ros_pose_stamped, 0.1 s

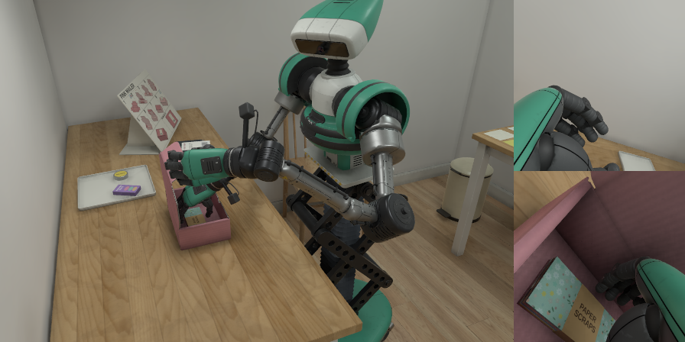R 513 1 877, 4 -35 -94, 100 0 5, 69, tips 16 5 124, 21 90 126, 4 88 125, -13 89 122, -28 91 108. L 557 244 1212, 15 -95 -26, -99 -16 -1, 32, tips 15 -23 124, 21 -70 125, 4 -70 125, -13 -70 121, -27 -73 109. Base. Camera 685 1074 1605, -30 -83 -47, -94 35 -2
right_pose: {position: {x: 0.5125, y: 0.0014, z: 0.8772}, orientation: {x: 0.699, y: 0.693, z: -0.110, w: 0.142}}
right_gripper: {position: 0.0689}
right_thumb: {thumb_x: 0.0157, thumb_y: 0.0049, thumb_z: 0.1243}
right_index: {index_x: 0.0208, index_y: 0.0896, index_z: 0.1257}
right_middle: {middle_x: 0.0043, middle_y: 0.0880, middle_z: 0.1252}
right_ring: {ring_x: -0.0126, ring_y: 0.0895, ring_z: 0.1218}
right_little: {little_x: -0.0277, little_y: 0.0914, little_z: 0.1085}
left_pose: {position: {x: 0.5571, y: 0.2435, z: 1.2120}, orientation: {x: 0.602, y: -0.517, z: 0.465, w: 0.392}}
left_gripper: {position: 0.0323}
left_thumb: {thumb_x: 0.0153, thumb_y: -0.0230, thumb_z: 0.1244}
left_index: {index_x: 0.0212, index_y: -0.0705, index_z: 0.1252}
left_middle: {middle_x: 0.0044, middle_y: -0.0701, middle_z: 0.1252}
left_ring: {ring_x: -0.0130, ring_y: -0.0701, ring_z: 0.1212}
left_little: {little_x: -0.0270, little_y: -0.0725, little_z: 0.1093}
base: {forward: 0.0000, left: 0.0000, turn_left: 0.000}

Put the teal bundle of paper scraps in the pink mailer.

right_pose: {position: {x: 0.5131, y: 0.0010, z: 0.9015}, orientation: {x: 0.699, y: 0.692, z: -0.108, w: 0.143}}
right_gripper: {position: 0.0492}
right_thumb: {thumb_x: 0.0152, thumb_y: 0.0152, thumb_z: 0.1238}
right_index: {index_x: 0.0208, index_y: 0.0859, index_z: 0.1252}
right_middle: {middle_x: 0.0043, middle_y: 0.0860, middle_z: 0.1247}
right_ring: {ring_x: -0.0126, ring_y: 0.0897, ring_z: 0.1218}
right_little: {little_x: -0.0278, little_y: 0.0913, little_z: 0.1087}
left_pose: {position: {x: 0.5572, y: 0.2434, z: 1.2122}, orientation: {x: 0.602, y: -0.517, z: 0.465, w: 0.392}}
left_thumb: {thumb_x: 0.0155, thumb_y: -0.0229, thumb_z: 0.1243}
left_index: {index_x: 0.0212, index_y: -0.0700, index_z: 0.1251}
left_middle: {middle_x: 0.0045, middle_y: -0.0701, middle_z: 0.1252}
left_ring: {ring_x: -0.0130, ring_y: -0.0697, ring_z: 0.1211}
left_little: {little_x: -0.0270, little_y: -0.0727, little_z: 0.1093}
base: {forward: -0.0001, left: 0.0000, turn_left: 0.000}
